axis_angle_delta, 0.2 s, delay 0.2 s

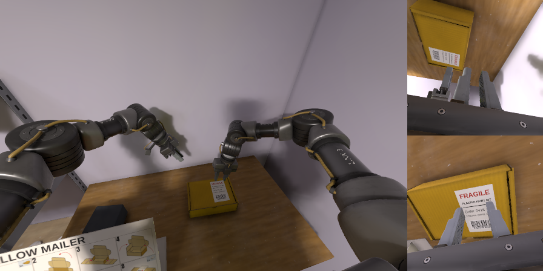R 552 -224 967, 1 18 -98, -12 -98 -18, 36. L 642 -42 1076, -5 -50 -87, 100 -10 0, 15. Base. Camera 140 -23 1547, 79 -22 -57, -26 -97 0

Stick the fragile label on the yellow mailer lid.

right position: 1.0 0.6 -2.5; rotation: -0.99 -0.14 0.07 10.6; gripper: 3.6
left position: 0.0 0.0 -0.1; rotation: 0.96 0.22 -0.19 0.1
base: 0.0 0.0 0.0
